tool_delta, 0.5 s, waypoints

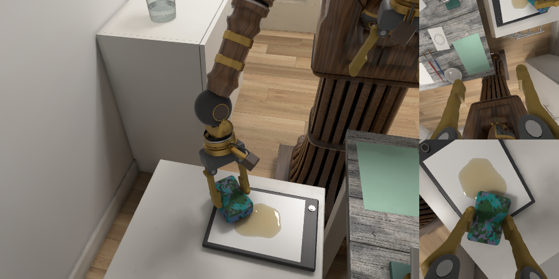R 18 618 439, 15 95 -28, -89 0 -46, 54. L 307 367 520, 0 100 0, -97 0 26, 100. Camera 1407, -3 71 70, 100 5 0

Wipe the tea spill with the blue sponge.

R562432521500502500499 L500500500500500500500
